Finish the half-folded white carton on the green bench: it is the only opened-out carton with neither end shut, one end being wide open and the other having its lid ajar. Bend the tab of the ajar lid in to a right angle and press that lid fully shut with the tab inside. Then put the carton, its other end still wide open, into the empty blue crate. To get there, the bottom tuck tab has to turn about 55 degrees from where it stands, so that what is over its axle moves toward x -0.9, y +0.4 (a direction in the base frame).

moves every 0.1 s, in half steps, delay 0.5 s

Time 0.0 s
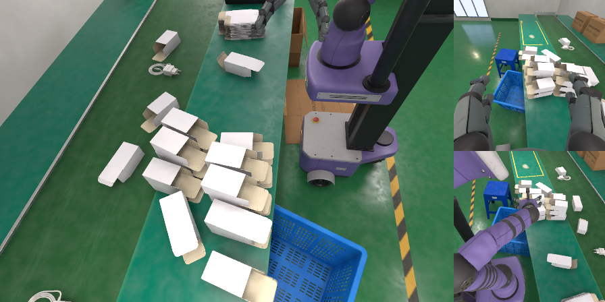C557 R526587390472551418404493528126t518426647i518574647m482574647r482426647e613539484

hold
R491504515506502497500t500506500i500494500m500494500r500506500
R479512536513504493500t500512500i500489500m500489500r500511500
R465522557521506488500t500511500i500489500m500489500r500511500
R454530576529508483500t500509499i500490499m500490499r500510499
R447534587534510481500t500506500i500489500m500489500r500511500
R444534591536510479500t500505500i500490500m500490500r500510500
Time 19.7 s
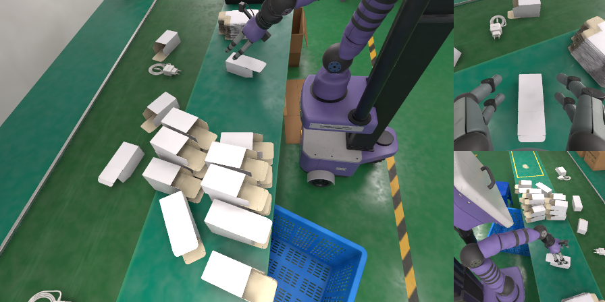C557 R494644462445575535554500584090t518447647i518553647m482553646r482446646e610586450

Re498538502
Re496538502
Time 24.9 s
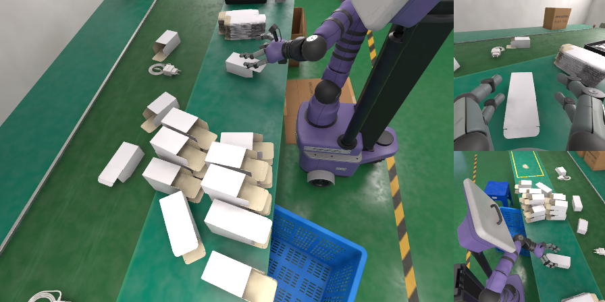C557 R505650458424533556558497581090t518447647i518553647m482553646r482446646e608630486

hold
hold
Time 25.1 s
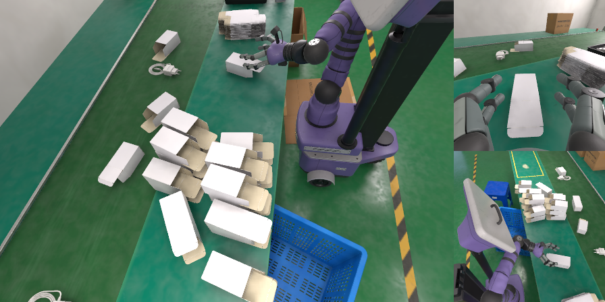C557 R505650457421530554556498583090t518447647i518553647m482553646r482446646e607630487

hold
R496514502t500504500i500495500m500494500r500506500
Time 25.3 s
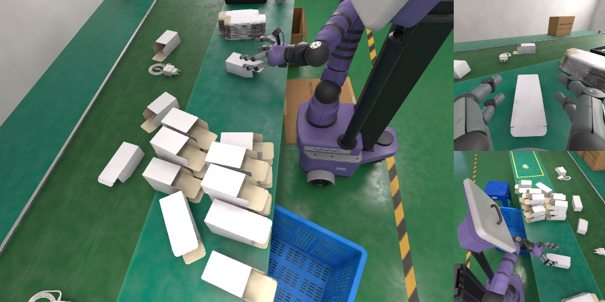C557 R505650456419527553555500584090t518447647i518553647m482553646r482446646e605631489

R492530505t500510500
R491542507i500495500m500495500r500506500
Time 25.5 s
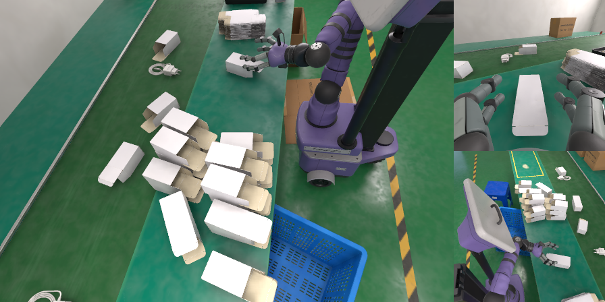C557 R505650455419526552554500584090t518447647i518553647m482553646r482446646e605631489

R491546507t500501500i500495500m500495500r500506500
R491546507t500498500i500495500
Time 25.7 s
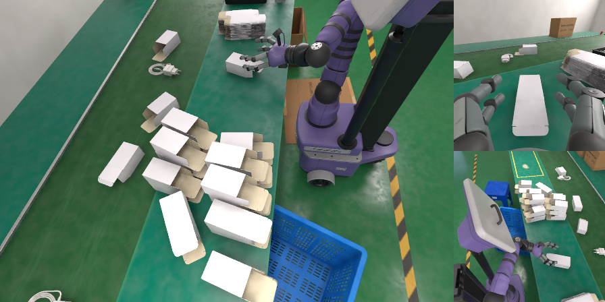C557 R505650455419526552554500584090t518447647i518553647m482553646r482446646e605631490

R491542507t500499500m500497500
R492532505t500502500
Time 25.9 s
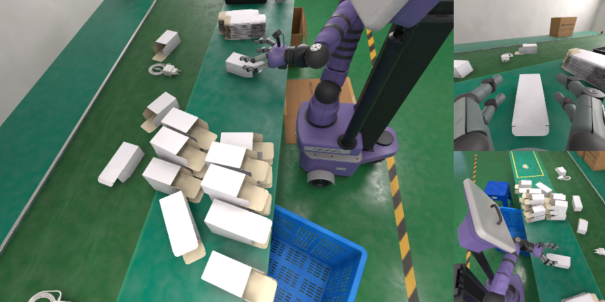C557 R504652455418526552554500584085t518449647i518551647m482550646r482449646e605631489

R496522502t500501500i500497500m500496500r500504500
R498510502t500506500i500489500m500489500r500511500
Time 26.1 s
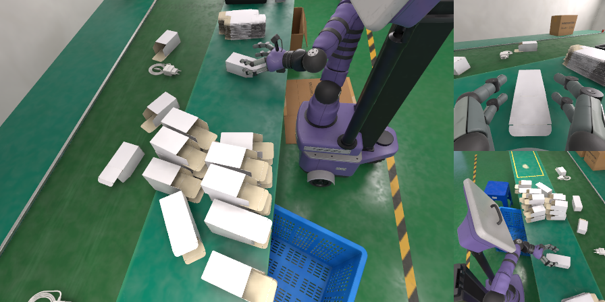C557 R503658456419526552554500584076t518455647i518547647m482547646r482453646e605631488

Rt500502500i500498500m500498500r500502500
R500500500i500503500m500503500r500496500
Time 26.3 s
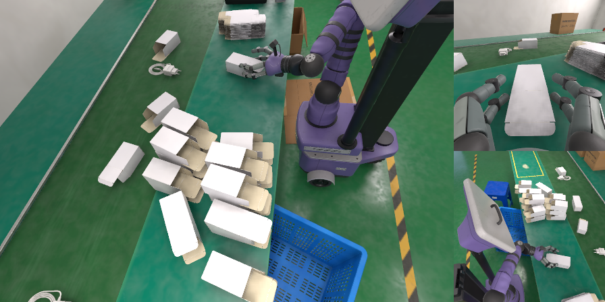C557 R502662457418526552554500584076t518453647i518545647m482545646r482455646e604630488

Ri500506500m500506500
Rt500503500i500496500m500497500r500503500
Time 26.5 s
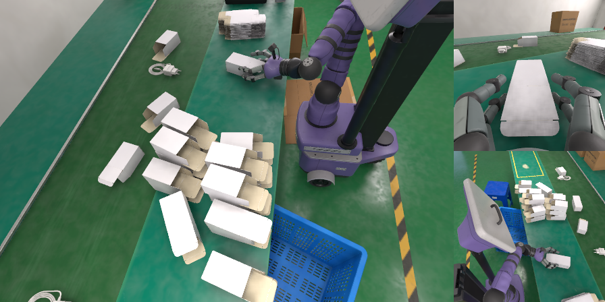C557 R501665457418526552554500584073t518455647i518544647m482544646r482456646e604630487

Rt500505500i500495500
Rt500505500i500495500
